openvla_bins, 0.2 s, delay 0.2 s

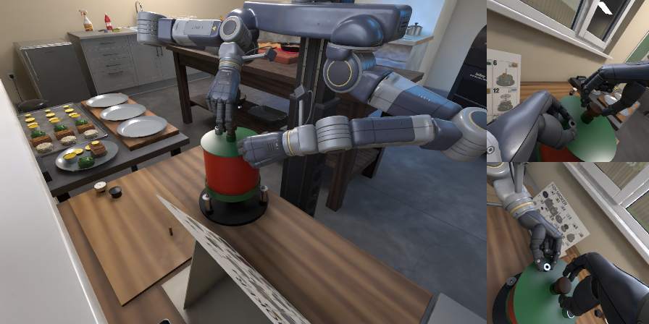R -37 -103 690, 0 82 57, -28 54 -79, 32, tips 12 23 124, 24 72 126, 6 68 125, -10 43 56, -22 41 51. L 3 -45 672, -39 -2 92, 89 -26 37, 6, tips 16 -30 124, 16 -56 125, 7 -45 63, -10 -43 56, -22 -42 51. Base. Camera 582, 0 -83 -56

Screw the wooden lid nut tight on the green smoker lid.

128 128 128 128 72 89 104 128 128 128 128 128 128 128 128 128 128 128 128 129 127 131 128 128 128 128 128 128 0 128 128 128 128 128 128 128 128 128 128 128 128 128 128 128 128 128 128
